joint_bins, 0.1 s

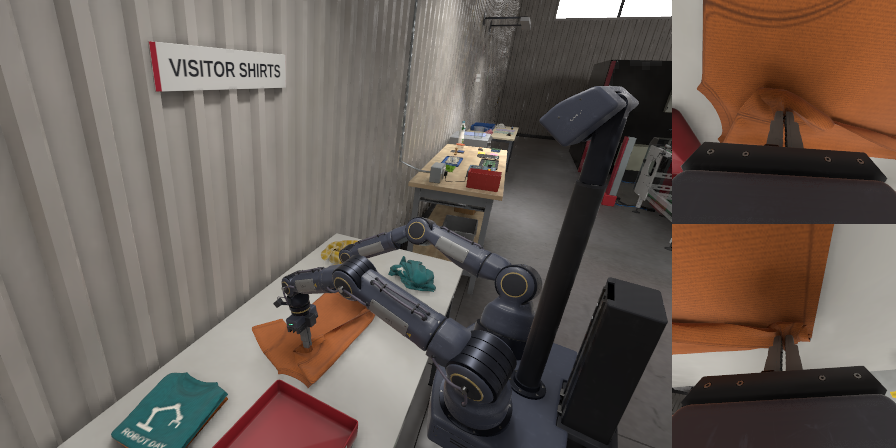R joints 6 79 2 43 -24 87 3, 551 -225 33, -47 -3 -88, 7 -100 0, 4. L joints -9 80 -7 43 -10 73 17, 604 101 39, -23 -1 -97, 7 -100 0, 3. Torso joints 591. Base. Camera -9 853 889, 52 -76 -39, -81 -58 4

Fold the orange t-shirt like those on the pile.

128 124 128 136 128 124 129 9 127 125 128 136 128 123 129 0 128 133 128 128
